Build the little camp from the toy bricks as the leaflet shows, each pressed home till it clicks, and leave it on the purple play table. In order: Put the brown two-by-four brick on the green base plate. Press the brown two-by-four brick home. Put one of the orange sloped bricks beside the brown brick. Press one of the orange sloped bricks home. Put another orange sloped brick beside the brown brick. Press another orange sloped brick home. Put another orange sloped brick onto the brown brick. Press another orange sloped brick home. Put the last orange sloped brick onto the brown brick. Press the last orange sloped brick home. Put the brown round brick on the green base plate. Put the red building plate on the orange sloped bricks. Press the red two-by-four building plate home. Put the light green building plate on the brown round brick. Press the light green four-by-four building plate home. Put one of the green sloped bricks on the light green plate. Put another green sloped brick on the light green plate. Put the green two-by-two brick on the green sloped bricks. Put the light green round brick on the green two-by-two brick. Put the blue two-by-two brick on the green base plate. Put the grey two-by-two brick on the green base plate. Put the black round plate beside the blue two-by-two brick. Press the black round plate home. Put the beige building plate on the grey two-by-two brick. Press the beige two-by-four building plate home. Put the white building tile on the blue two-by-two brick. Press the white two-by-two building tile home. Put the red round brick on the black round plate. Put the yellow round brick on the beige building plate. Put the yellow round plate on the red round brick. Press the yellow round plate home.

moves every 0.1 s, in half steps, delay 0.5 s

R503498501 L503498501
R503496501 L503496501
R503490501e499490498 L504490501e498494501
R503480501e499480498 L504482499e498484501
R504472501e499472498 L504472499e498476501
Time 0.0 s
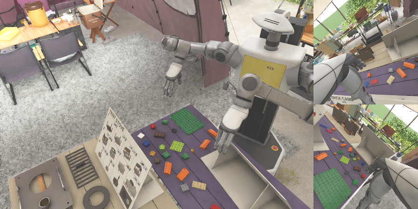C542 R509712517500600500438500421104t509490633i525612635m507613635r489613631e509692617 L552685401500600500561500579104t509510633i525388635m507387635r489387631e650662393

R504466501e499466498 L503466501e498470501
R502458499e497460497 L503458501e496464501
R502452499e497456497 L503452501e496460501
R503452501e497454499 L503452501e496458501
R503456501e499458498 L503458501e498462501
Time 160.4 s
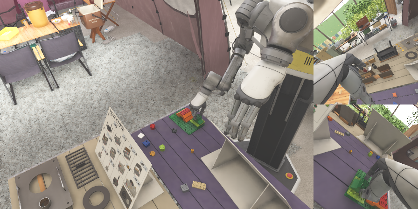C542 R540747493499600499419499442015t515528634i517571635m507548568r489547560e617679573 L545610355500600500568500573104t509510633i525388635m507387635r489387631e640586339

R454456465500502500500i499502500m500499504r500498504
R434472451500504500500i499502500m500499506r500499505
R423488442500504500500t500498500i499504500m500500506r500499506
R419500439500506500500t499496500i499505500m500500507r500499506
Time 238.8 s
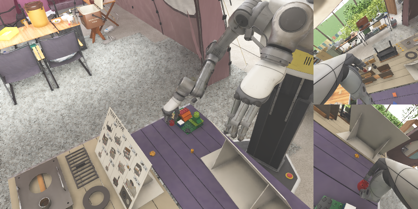C542 R501746484498600500414498450015t515528634i517570635m507549568r488546560e576684568 L545609356500600500568500573104t509510633i525388635m507387635r489387631e641586339

R508524499t501516496
Rt501516496
Rt501516496
Rt501516496
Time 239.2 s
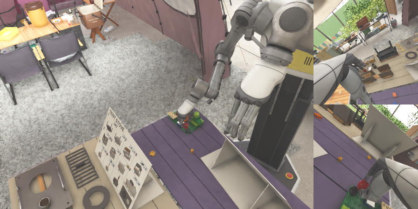C542 R523749479499600499419499441015t515528634i517570635m507549568r488546560e589686569 L545609356500600500568500573104t509510633i525388635m507387635r489387631e640586339

Rt501516496
R500500500501498502500t501516496
R499504503t501516496
R499506504500498500500t501516496
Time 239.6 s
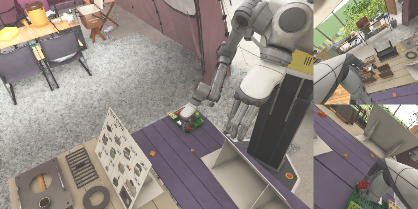C542 R524754479499600499419499441015t515528634i517570635m507549568r488546560e592687567 L544610355500600500568500573104t509510633i525388635m507387635r489387631e640586339

R502508506t501516496
R501506502t501516496
R497502499t501516496
R497500497t501516496
R502500495t501516496
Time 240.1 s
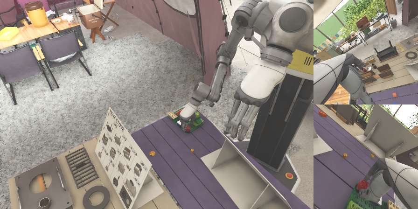C542 R524754479499600500420499440015t515528634i517570635m507549568r488546560e592687567 L545610355500600500568500573104t509510633i525388635m507387635r489387631e641586339

R507498495t501517496e495502498
R508498499t501517496
R506498506t501516496
R503498509t501516496
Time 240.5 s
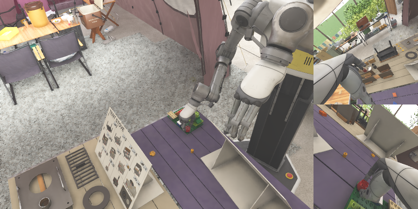C542 R523755480499600500420499440015t515528634i517570635m507549568r488546560e591687567 L545609356500600500568500573104t509510633i525388635m506387635r489387631e641586339

R499500504t501516496
R497500499t501516496
R499500496t501516496
Rt501516496
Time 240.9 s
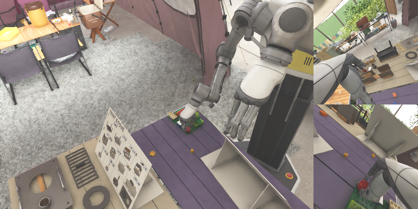C542 R524756479499600500420499440015t515528634i517570635m507549568r488546560e591687567 L544610355500600500568500573104t509510633i525388635m507387635r489387631e640586339

Rt501516496
Rt501516496
Rt501517495i502484495
R502504499t503526491i504476491
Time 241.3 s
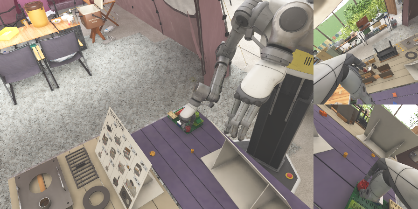C542 R524756480499600500420499440015t515528634i517570635m507549568r488546560e591687568 L545609356500600500568500573104t509510633i525388635m507387635r489387631e640586339

R502512499t502527491i504474491
R503516501t503528491i504474490
R503520501t503528491
R503520501t503528491
R503518501t503528491i505473490
Rt503528491
